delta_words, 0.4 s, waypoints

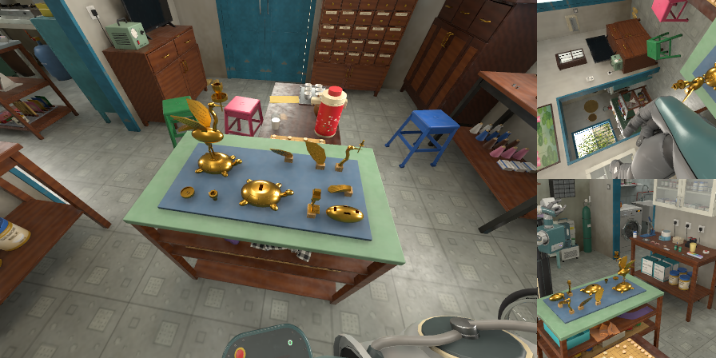R 139 -114 333, -83 -50 24, -16 64 75, 20, tips 15 22 124, 15 71 125, 6 43 74, -10 40 66, -21 39 60. Base. Camera 586, 0 76 65, 100 0 0

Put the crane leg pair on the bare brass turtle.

R left 57 down 8 away 31 tipnear 2 cw 2 tipright 2 close 1t500500500i500500500m500500500l500500500 B500500500
